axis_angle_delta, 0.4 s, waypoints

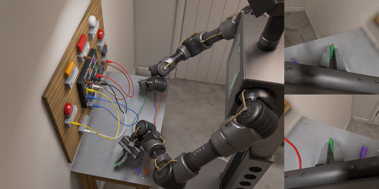R 535 -258 910, 49 -58 -65, -79 -62 -5, 11. L 546 256 903, 49 59 -64, 82 -56 11, 11. Base. Camera 329 861 2198, 11 -62 -78, -98 -20 1

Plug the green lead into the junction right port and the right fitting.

right position: -2.4 -4.7 9.9; rotation: 0.31 -0.27 0.91 20.3; gripper: 0.0
left position: -4.4 -12.4 6.4; rotation: -0.21 -0.18 -0.96 24.5; gripper: 0.5
base: 0.0 0.0 0.0
